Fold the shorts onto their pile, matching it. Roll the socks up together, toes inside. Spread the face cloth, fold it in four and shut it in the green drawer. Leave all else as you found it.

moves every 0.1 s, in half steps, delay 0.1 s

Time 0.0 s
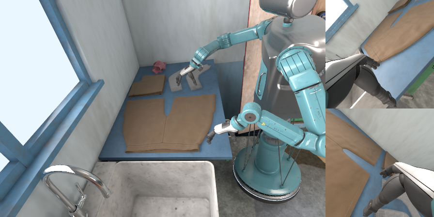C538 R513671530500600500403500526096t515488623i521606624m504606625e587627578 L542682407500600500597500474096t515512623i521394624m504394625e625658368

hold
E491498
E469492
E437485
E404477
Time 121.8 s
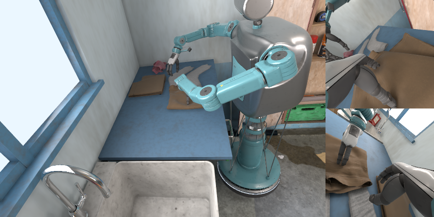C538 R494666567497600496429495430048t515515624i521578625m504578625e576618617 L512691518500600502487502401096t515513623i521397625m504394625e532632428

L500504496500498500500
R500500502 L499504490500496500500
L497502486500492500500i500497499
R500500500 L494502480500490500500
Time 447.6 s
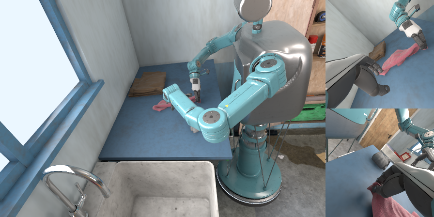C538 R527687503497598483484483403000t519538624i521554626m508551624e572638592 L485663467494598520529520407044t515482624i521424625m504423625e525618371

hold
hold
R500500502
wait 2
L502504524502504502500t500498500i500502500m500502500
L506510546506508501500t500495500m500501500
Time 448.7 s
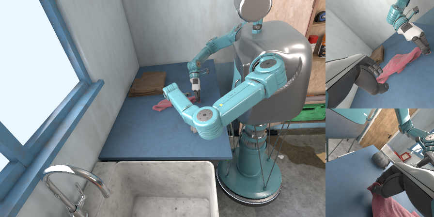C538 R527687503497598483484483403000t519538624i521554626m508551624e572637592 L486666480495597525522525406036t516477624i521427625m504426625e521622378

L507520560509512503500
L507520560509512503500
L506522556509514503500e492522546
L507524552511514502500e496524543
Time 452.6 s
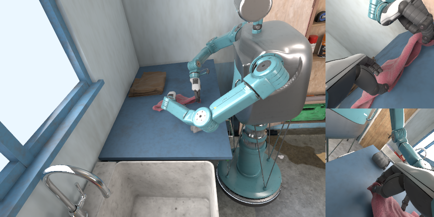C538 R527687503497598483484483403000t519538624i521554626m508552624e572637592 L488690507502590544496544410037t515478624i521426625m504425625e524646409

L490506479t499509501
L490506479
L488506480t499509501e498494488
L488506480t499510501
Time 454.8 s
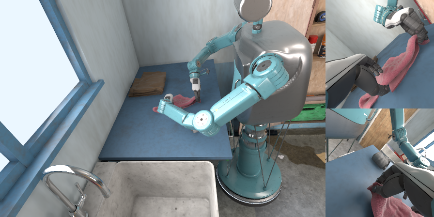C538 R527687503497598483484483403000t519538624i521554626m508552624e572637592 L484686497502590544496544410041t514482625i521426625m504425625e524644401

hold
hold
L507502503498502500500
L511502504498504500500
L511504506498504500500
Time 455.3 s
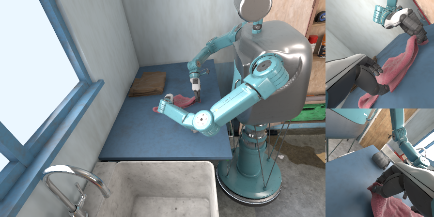C538 R527687503497598483484483403000t519538624i521554626m508552624e572637592 L485686497502590543495543410040t515481625i521426625m504425625e524644401

L509506506496506501500
L507508507496506501500
L503508504498504500500
L502510500
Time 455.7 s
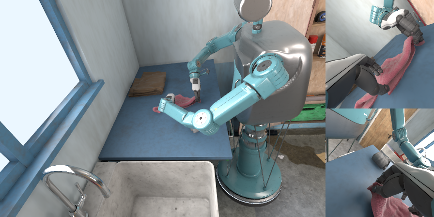C538 R527687503497598483484483403000t519538624i521554626m508552624e572637592 L486688499504591541491541409040t515481625i521426625m504425625e523643402

L500512500
L500512500
L500512500
hold
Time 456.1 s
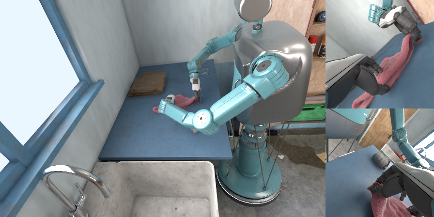C538 R527687503497598483484483403000t519538624i521554626m508552624e572637592 L486690499504591541491541409039t515480625i521426625m504425625e524645403

Lt500501500
hold
Lt500502500
Lt500503500
L501504496
L502504489500498500500
L503504483500496500500t500504500
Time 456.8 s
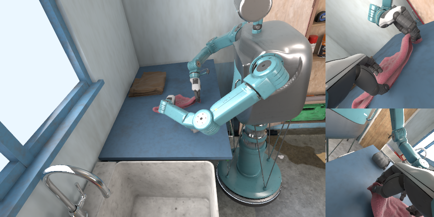C538 R527687503497598483484483403000t519538624i521554626m508552624e572637592 L486690498504591541491541409038t515479624i521426625m504425625e524645403

L504504479500494498500
L504504477500494498500
L504504477500494500500t500505501
L502504477500494500500
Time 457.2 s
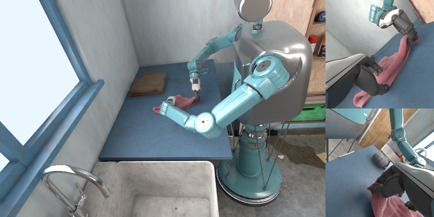C538 R527687503497598483484483403000t519538624i521554626m508552624e572637592 L487690494502591541495541409038t515479624i521426625m504425625e525645398

L502504477500494500500
L502504479500496500500e504494475
L502506479500496500500t501505501e504494477
L503504481500496500500
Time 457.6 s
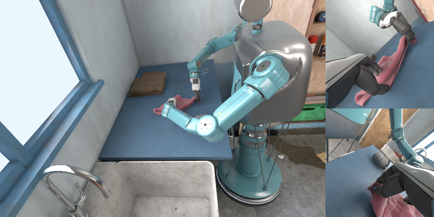C538 R527687503497598483484483403000t519538624i521554626m508552624e572637592 L488690490500591541498541409039t515480624i521426625m504425625e526645393

L503504483500496498500t500506501
L502506489
L501506494t499506500
hold
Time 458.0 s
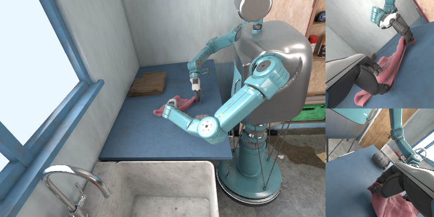C538 R527687503497598483484483403000t519538624i521554626m508552624e572637592 L488690487500591541500541409039t516480625i521426625m504425625e527644390

hold
hold
hold
Lt498506500
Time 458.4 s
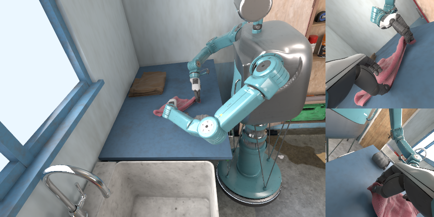C538 R527687503497598483484483403000t519538624i521554626m508552624e572637592 L488690487500591541500541409039t516480624i521426625m504425625e527644390

hold
Lt498507500
R500500500500504500500
R500500500502510500500
R500502502502516500500 Lt498506501
R500502502502518500500
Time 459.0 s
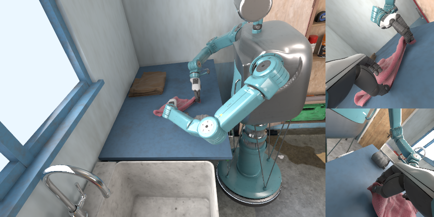C538 R527687503497599483480483403000t519538624i521554626m508552624e572637592 L488690487500591541500541409040t515481624i521426625m504425625e527644390

R500500500500518498500
R500502500500518498500
R500502500502520500500
R500502502502522500500
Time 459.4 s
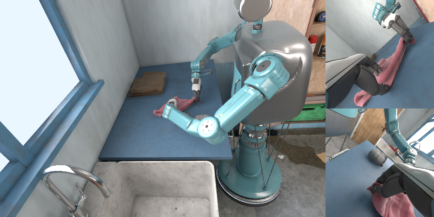C538 R527687503495599484468484407000t519538624i521554626m508552625e575638593 L488690487500591541500541409040t515481624i521426625m504425625e527644390

R502502502502522500500
R502502502502524500500
R502502500502524500500
R500502500502524498500 Lt497506501
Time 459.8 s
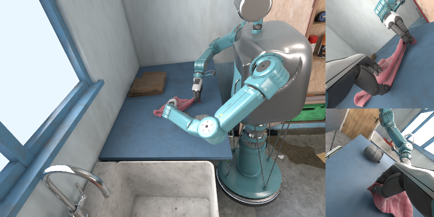C538 R527688503493599487452485413000t519538624i521554626m509553625e578640593 L488690487500591541500541409040t515481624i521426625m504425625e527644390

R500502502504524497500e505512495
R502502502502524500500
R502502500502524500500 Lt497506500
R502502500502522498500
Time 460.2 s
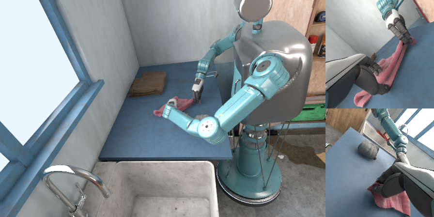C538 R527688504492599489438486423001t518538624i521554626m509553625e579643592 L488690487500591541500541409040t515480625i521426625m504425625e527644390

R500502502502522498500
R500502502502522498500 Lt497507500
R502502502502522498500
R502504502502522498500
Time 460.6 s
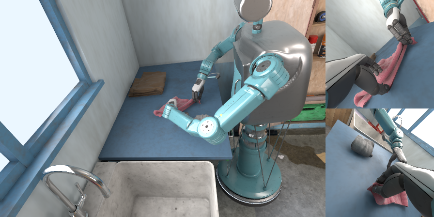C538 R526688504491599491426487434001t518538624i521554626m509554625e581648589 L488690487500591541500541409039t516480625i521426625m504425625e527644390

R502502500502520500500
R502502500504518499500
R500502500502518498500
R500502502502516498500
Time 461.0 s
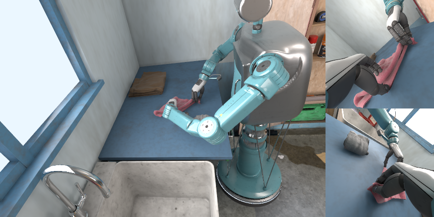C538 R526688504490599494417488446001t517538624i521553626m509555626e582652586 L488690487500591541500541409040t516480625i521426625m504425625e527644390

R502502502502510498500 Lt496507500
hold
hold
L499506492506504501500t497505500i500501500m500501500
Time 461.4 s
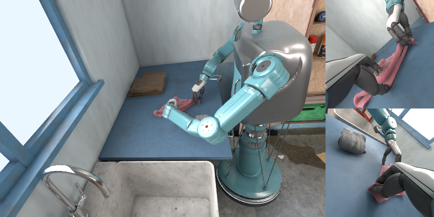C538 R526688504491599494413489452001t517538624i521553626m509555626e582654584 L488690487500591541500541409040t515480624i521426625m504425625e527644390

L498506488514510501500t499495500i500507500m500507500
L498506486518514501500t500489500i500512500m500512500
L499506486518514499500t499490500i500512500m500512500
L500504488520514498500t499491501i500511500m500511500
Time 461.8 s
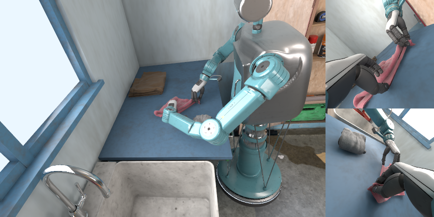C538 R526689504491599494413489453001t517538624i521553626m509554626e582654584 L488690486503587549495549413027t516474624i521432626m504431625e530648390

L498502490518512499500t499498501i500506500m500505500
L499504492510512498500t500498500i500504500m500504500
L499504494504514499500t500494498i500505498m500503499
L499504496500514500500t502480493i499514495m500508497
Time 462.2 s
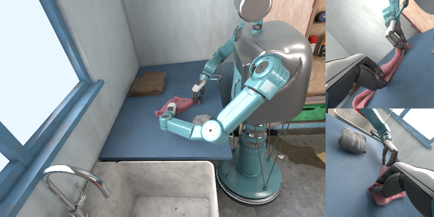C538 R527689504491599495413490452001t517538624i521553626m509554626e582654584 L488691484509581558488559420011t515467625i521442626m504441626e531651394

L499504496498514500500t500497499i500502499m500501499
L497504494500514500500t501491497i500506498m500503499
L497504496500512500500t500506503i501495502m500496502
L498502498500512500500t500505502
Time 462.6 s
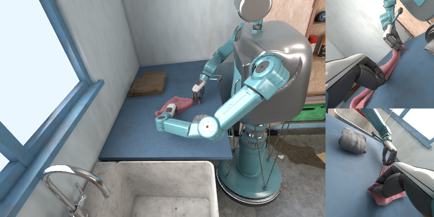C538 R527689504491599495413490452001t517538624i521553626m509554626e582654584 L488692483515581557479559422000t515459622i521447624m504445624e528650399

L500500500498512500500
L502500502489508504500
L503500504479504508500
L503500504473500509500
